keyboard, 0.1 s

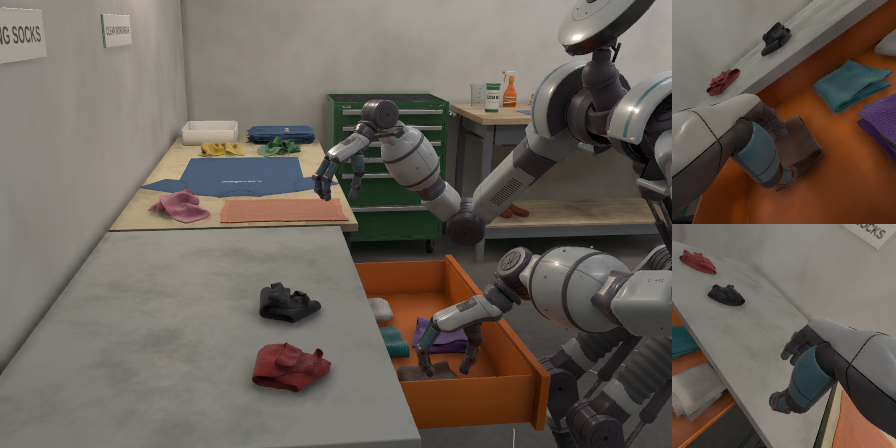R 13 441 1673, -12 99 -7, -83 -14 -53, 65, tips 21 15 153, 30 101 154, 6 101 155. L 238 679 1176, -11 99 -2, 99 11 13, 57, tips 21 -19 153, 30 -97 155, 5 -97 155. Base. Camera 1394, 0 30 95, 100 -1 0

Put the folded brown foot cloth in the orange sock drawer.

R> x1 L> z8
